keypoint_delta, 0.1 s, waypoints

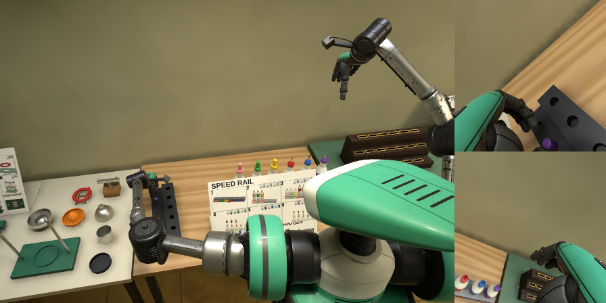R 351 444 814, 0 100 0, 10 0 99, 96, tips 15 -12 123, 21 106 124, 4 106 125, -13 107 122, -28 104 102. L -326 965 834, 0 100 1, 7 1 -100, 28, tips 15 -25 124, 23 -68 125, 7 -68 125, -10 -40 66, -21 -39 59. Base. Camera 1049, 0 66 75, 100 0 0

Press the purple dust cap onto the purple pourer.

R500500500501500501499500501 L502528500496500506498501490t500496500i500505500m500504500r500500500l500500500 B500501500
